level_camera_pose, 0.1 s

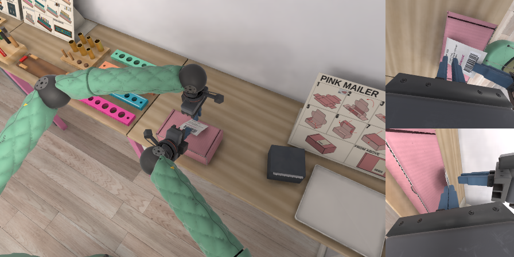R -73 817 479, 42 50 76, 24 -87 43, 0. L -38 809 542, 1 100 3, -50 3 -87, 12. Base. Camera 959, -6 86 51, 100 7 0
R482704370542550576524413543000 L491702385501600503450503413012 B500500500

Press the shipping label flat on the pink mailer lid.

R481707368 L491706385
